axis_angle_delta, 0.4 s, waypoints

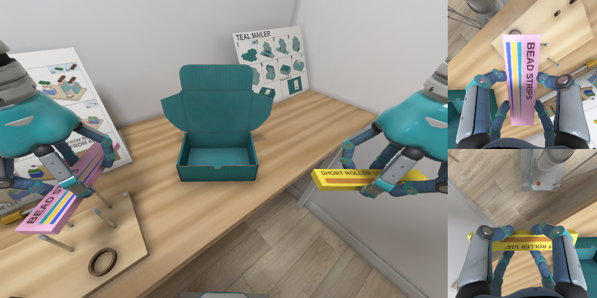R 307 -220 973, 0 2 -100, 70 71 2, 42, tips 0 -27 122, 28 0 122, 0 28 123, -29 0 122. L 309 228 970, 0 0 -100, -70 71 0, 61, tips 0 37 123, 38 0 123, 0 -38 123, -37 0 123. Base. Head 1 43. Camera 159 1 1169, 73 1 -69, 1 -100 0

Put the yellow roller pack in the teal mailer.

right position: -0.1 -0.1 0.0; rotation: -0.34 -0.94 -0.02 0.1; gripper: 2.7; thumb: 0.0 1.0 -0.4; index: -1.5 -0.2 -0.5; middle: 0.0 -1.6 -0.6; ring: 1.5 -0.2 -0.5
left position: 0.1 0.0 0.0; gripper: 4.6; thumb: 0.0 -1.0 -0.2; index: -1.6 -0.1 -0.3; middle: -0.1 1.6 -0.4; ring: 1.7 -0.1 -0.5
base: 2.2 -0.2 3.0
head: -0.1 0.0
